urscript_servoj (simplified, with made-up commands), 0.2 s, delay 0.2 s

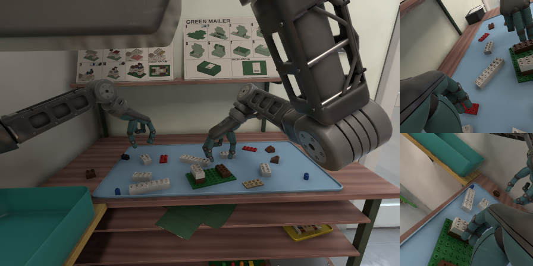R joints -8 29 -1 103 66 -92 -86, 361 -272 88, 0 0 -100, -9 100 0, 49, tips 15 15 124, 24 79 125, 7 78 125, -10 40 66. L joints 8 15 -37 108 22 -68 -7, 431 3 127, -1 0 -100, -67 74 0, 43, tips 15 -18 124, 24 -76 126, 6 -76 125, -10 -40 66. Torso joints 479. Base. Camera -257 -168 399, 94 -5 -34, -7 -100 -3
right: servoj([-0.1313, 0.5082, -0.0175, 1.8049, 1.1503, -1.5977, -1.4985])
right: rq_move(125)
right: set_thumb([0.015, 0.015, 0.124])
right: set_index([0.024, 0.079, 0.125])
right: set_middle([0.007, 0.078, 0.125])
right: set_ring([-0.010, 0.040, 0.066])
left: servoj([0.1335, 0.2586, -0.6517, 1.8931, 0.3770, -1.1934, -0.1214])
left: rq_move(141)
left: set_thumb([0.015, -0.018, 0.124])
left: set_index([0.024, -0.076, 0.126])
left: set_middle([0.006, -0.076, 0.125])
left: set_ring([-0.010, -0.040, 0.066])
set_torso([0.479])
set_base([0.000, 0.000, 0.0000])

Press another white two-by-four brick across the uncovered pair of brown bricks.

right: servoj([-0.1520, 0.5785, 0.1602, 1.6605, 1.2363, -1.5850, -1.5639])
right: set_thumb([0.015, 0.014, 0.124])
right: set_index([0.024, 0.078, 0.125])
left: servoj([0.1336, 0.2582, -0.6522, 1.8924, 0.3760, -1.1928, -0.1213])
left: rq_move(140)
left: set_index([0.024, -0.076, 0.125])
